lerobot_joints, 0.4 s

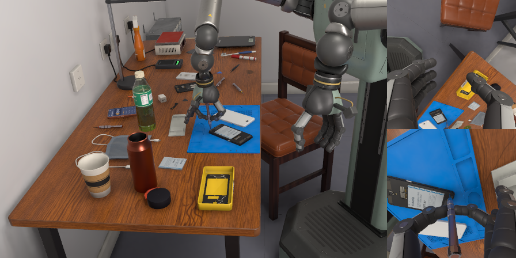R joints 113 31 -130 104 -64 16 -153, 509 -216 58, -7 -6 -100, 65 -76 0, 5, tips 0 -13 129, 23 81 144, 0 10 131, -23 81 144. L joints 139 55 -126 125 -76 15 -26, 472 292 216, 18 0 -98, 98 -1 18, 52, tips 0 36 145, 23 -34 146, 0 -34 146, -23 -34 146. Torso joints 629. Base. Camera 1056 971 770, -33 -80 -49, -90 42 -8
{"right_j1.pos": 113.5, "right_j2.pos": 31.0, "right_j3.pos": -129.8, "right_j4.pos": 103.6, "right_j5.pos": -63.8, "right_j6.pos": 15.7, "right_j7.pos": -152.6, "right_grip.pos": 4, "right_thumb_x.pos": 0.0, "right_thumb_y.pos": -13.0, "right_thumb_z.pos": 129.0, "right_index_x.pos": 23.0, "right_index_y.pos": 81.0, "right_index_z.pos": 144.3, "right_middle_x.pos": 0.0, "right_middle_y.pos": 9.8, "right_middle_z.pos": 130.6, "right_ring_x.pos": -23.0, "right_ring_y.pos": 81.0, "right_ring_z.pos": 144.3, "left_j1.pos": 139.1, "left_j2.pos": 55.3, "left_j3.pos": -126.1, "left_j4.pos": 125.3, "left_j5.pos": -75.5, "left_j6.pos": 14.9, "left_j7.pos": -25.7, "left_grip.pos": 42, "left_thumb_x.pos": 0.0, "left_thumb_y.pos": 35.9, "left_thumb_z.pos": 145.2, "left_index_x.pos": 23.0, "left_index_y.pos": -34.2, "left_index_z.pos": 146.4, "left_middle_x.pos": 0.0, "left_middle_y.pos": -34.3, "left_middle_z.pos": 146.5, "left_ring_x.pos": -23.0, "left_ring_y.pos": -34.5, "left_ring_z.pos": 146.2, "t1.pos": 629.3, "forward.pos": 0.0, "left.pos": 0.0, "turn_left.pos": 0.0}

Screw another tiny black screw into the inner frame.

{"right_j1.pos": 109.5, "right_j2.pos": 36.6, "right_j3.pos": -123.4, "right_j4.pos": 103.3, "right_j5.pos": -67.1, "right_j6.pos": 15.2, "right_j7.pos": -106.3, "right_grip.pos": 0, "right_thumb_x.pos": 0.0, "right_thumb_y.pos": 8.8, "right_thumb_z.pos": 112.1, "right_index_x.pos": 23.0, "right_index_y.pos": 81.5, "right_index_z.pos": 143.9, "right_middle_x.pos": 0.0, "right_middle_y.pos": -23.3, "right_middle_z.pos": 98.7, "right_ring_x.pos": -23.0, "right_ring_y.pos": 81.5, "right_ring_z.pos": 143.9, "left_j1.pos": 139.3, "left_j2.pos": 55.2, "left_j3.pos": -126.0, "left_j4.pos": 125.2, "left_j5.pos": -75.7, "left_j6.pos": 15.2, "left_j7.pos": -25.8, "left_grip.pos": 41, "left_thumb_x.pos": 0.0, "left_thumb_y.pos": 36.0, "left_thumb_z.pos": 145.1, "left_index_x.pos": 23.0, "left_index_y.pos": -34.3, "left_index_z.pos": 146.3, "left_middle_x.pos": 0.0, "left_middle_y.pos": -34.0, "left_middle_z.pos": 146.6, "left_ring_x.pos": -23.0, "left_ring_y.pos": -34.3, "left_ring_z.pos": 146.7, "t1.pos": 627.3, "forward.pos": 0.1, "left.pos": 0.0, "turn_left.pos": 0.0}
